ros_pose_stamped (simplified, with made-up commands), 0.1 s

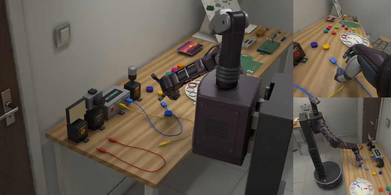R 421 -538 82, 47 -17 -87, -39 -92 -2, 22, tips 13 15 90, 14 63 91, 5 37 62, -8 34 55, -18 33 50. Base. Camera -153 1075 1128, 32 -79 -52, -92 -39 2
pose: {position: {x: 0.4206, y: -0.5380, z: 0.0822}, orientation: {x: 0.946, y: -0.196, z: 0.255, w: 0.040}}
gripper: {position: 0.0219}
thumb: {thumb_x: 0.0133, thumb_y: 0.0153, thumb_z: 0.0905}
index: {index_x: 0.0137, index_y: 0.0632, index_z: 0.0915}
middle: {middle_x: 0.0055, middle_y: 0.0365, middle_z: 0.0621}
ring: {ring_x: -0.0083, ring_y: 0.0340, ring_z: 0.0554}
little: {little_x: -0.0180, little_y: 0.0326, little_z: 0.0498}
base: {forward: 0.0000, left: 0.0000, turn_left: 0.000}

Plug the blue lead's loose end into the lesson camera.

pose: {position: {x: 0.3966, y: -0.5566, z: 0.0564}, orientation: {x: 0.936, y: -0.236, z: 0.254, w: 0.060}}
thumb: {thumb_x: 0.0134, thumb_y: 0.0146, thumb_z: 0.0904}
index: {index_x: 0.0137, index_y: 0.0631, index_z: 0.0915}
middle: {middle_x: 0.0055, middle_y: 0.0365, middle_z: 0.0620}
ring: {ring_x: -0.0083, ring_y: 0.0337, ring_z: 0.0553}
little: {little_x: -0.0178, little_y: 0.0325, little_z: 0.0497}
base: {forward: 0.0002, left: -0.0001, turn_left: 0.000}
